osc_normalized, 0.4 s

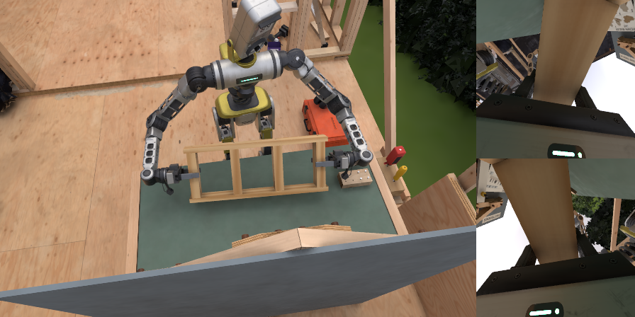R 401 -312 169, 17 99 0, -70 12 -70, 64. L 485 196 169, -17 -99 0, 71 -12 70, 64. Base. Camera 1069 -250 1317, -51 9 -85, 24 97 -4

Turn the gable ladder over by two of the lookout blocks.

[-0.001, -0.028, -0.003, -0.068, -0.438, -0.012, 0.13, -0.001, -0.020, -0.001, -0.067, -0.438, 0.002, 0.13, 0.000, 0.000, 0.000]
